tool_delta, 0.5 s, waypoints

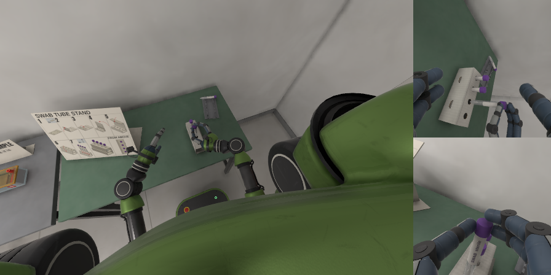R -59 637 377, -65 6 75, 69 -36 63, 12, tips 0 -15 145, 12 11 145, -12 17 146. L -219 606 294, 17 45 88, 42 -84 35, 93, tips 0 56 146, 12 -55 146, -12 -54 147. Base. Camera 832, 0 89 45, 100 0 0

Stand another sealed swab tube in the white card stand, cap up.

R442478504500500500488t500505499i500499500m500494498 L500500500500500500499t500501500i500500500m500500500 B500500500
